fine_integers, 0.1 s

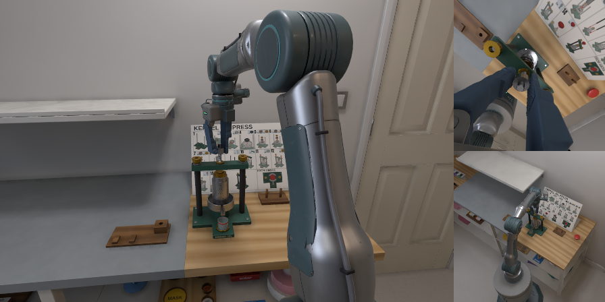R 540 118 255, 0 1 -100, 48 -88 0, 27. Base. Camera -180 167 515, 93 -8 -35, -9 -100 -1
54034,11813,25504,-30406,-7708,-50,2651,0,0,0

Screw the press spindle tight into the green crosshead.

54440,12020,25484,-28851,-12524,-48,4152,-6,10,1
